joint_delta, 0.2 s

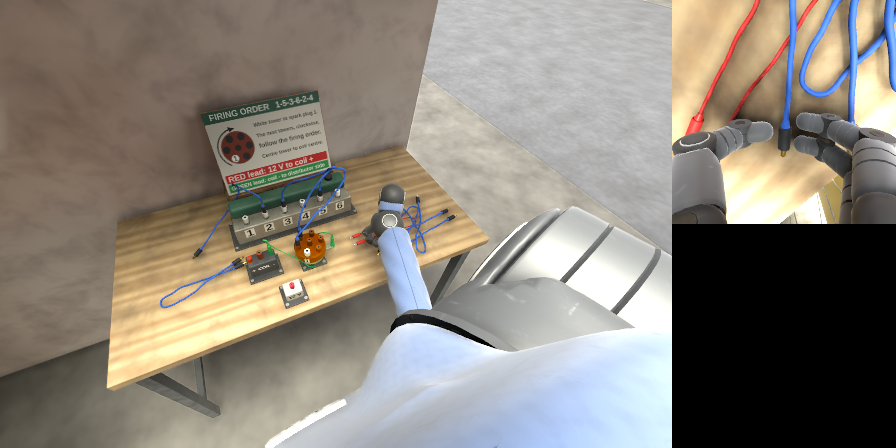R joints -2 8 28 107 22 -111 113, 508 -579 2, -1 1 -100, -95 -31 1, 25, tips 0 -24 158, 15 23 160, -15 23 160. Torso joints 938. Base. Head -38 50. Camera 114 -55 899, 51 -40 -77, -62 -78 0

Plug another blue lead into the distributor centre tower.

R499500500500500501500496t500504500i500496500m500496500 B500500500
